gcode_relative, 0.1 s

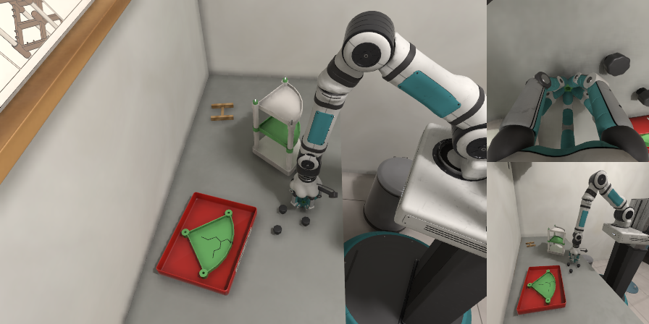R 440 81 20, 0 0 -100, 87 50 0, 12, tips 0 -14 146, 13 -5 145, 8 12 146, -8 11 145, -13 -5 146. Base. Camera 233 787 1110, 34 -54 -77, -88 -48 -5

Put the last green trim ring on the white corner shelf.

G91 G1 X0.0 Y0.4 Z14.8 A0.0 B0.0 C0.0 S0.6
